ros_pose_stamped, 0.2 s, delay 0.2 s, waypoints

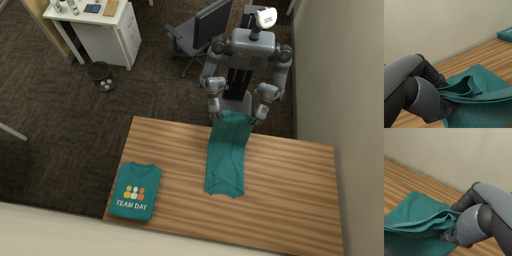R 566 -151 259, 24 31 -92, 97 0 25, 0, tips 15 38 125, 24 51 125, 6 53 125, -13 48 121. L 564 58 257, 25 -32 -92, -96 2 -27, 0, tips 17 -37 124, 24 -52 125, 6 -54 125, -13 -47 121. Base. Camera 1251 -209 1557, -41 -7 -91, -16 99 0
right_pose: {position: {x: 0.5656, y: -0.1507, z: 0.2594}, orientation: {x: -0.678, y: -0.708, z: -0.198, w: 0.021}}
right_gripper: {position: 0.0000}
right_thumb: {thumb_x: 0.0153, thumb_y: 0.0378, thumb_z: 0.1247}
right_index: {index_x: 0.0238, index_y: 0.0514, index_z: 0.1252}
right_middle: {middle_x: 0.0056, middle_y: 0.0532, middle_z: 0.1254}
right_ring: {ring_x: -0.0126, ring_y: 0.0476, ring_z: 0.1206}
left_pose: {position: {x: 0.5638, y: 0.0580, z: 0.2570}, orientation: {x: 0.670, y: -0.713, z: 0.205, w: 0.017}}
left_gripper: {position: 0.0000}
left_thumb: {thumb_x: 0.0166, thumb_y: -0.0367, thumb_z: 0.1239}
left_index: {index_x: 0.0239, index_y: -0.0523, index_z: 0.1253}
left_middle: {middle_x: 0.0056, middle_y: -0.0536, middle_z: 0.1251}
left_ring: {ring_x: -0.0126, ring_y: -0.0475, ring_z: 0.1211}
base: {forward: 0.0000, left: 0.0000, turn_left: 0.000}

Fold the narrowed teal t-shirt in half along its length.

right_pose: {position: {x: 0.5662, y: -0.1503, z: 0.2547}, orientation: {x: -0.678, y: -0.707, z: -0.198, w: 0.024}}
right_thumb: {thumb_x: 0.0221, thumb_y: 0.0761, thumb_z: 0.1060}
right_index: {index_x: 0.0219, index_y: 0.0296, index_z: 0.1153}
right_middle: {middle_x: 0.0056, middle_y: 0.0419, middle_z: 0.1190}
right_ring: {ring_x: -0.0121, ring_y: 0.0475, ring_z: 0.1205}
left_pose: {position: {x: 0.5645, y: 0.0585, z: 0.2525}, orientation: {x: 0.671, y: -0.713, z: 0.201, w: 0.021}}
left_thumb: {thumb_x: 0.0218, thumb_y: -0.0720, thumb_z: 0.1063}
left_index: {index_x: 0.0219, index_y: -0.0310, index_z: 0.1152}
left_middle: {middle_x: 0.0056, middle_y: -0.0425, middle_z: 0.1193}
left_ring: {ring_x: -0.0129, ring_y: -0.0473, ring_z: 0.1210}
base: {forward: -0.0004, left: 0.0000, turn_left: 0.000}
